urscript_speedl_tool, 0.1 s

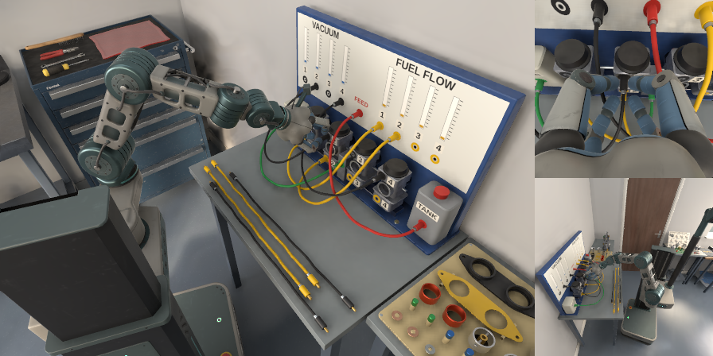R 104 631 831, 62 65 44, 4 54 -84, 26, tips 0 -23 157, 22 0 157, 0 23 157, -23 0 157. Base. Camera 800, -5 70 72, 100 7 0

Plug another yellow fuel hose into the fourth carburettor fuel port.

speedl(in_tool([-0.079, 0.028, -0.159, 0.07, -0.52, -0.66]), a=5)
rq_move(210)
set_thumb([0.000, 0.000, 0.000])
set_index([0.000, 0.000, 0.000])
set_middle([0.000, 0.000, 0.000])
set_ring([0.000, 0.000, 0.000])
set_base([0.000, 0.000, 0.00])
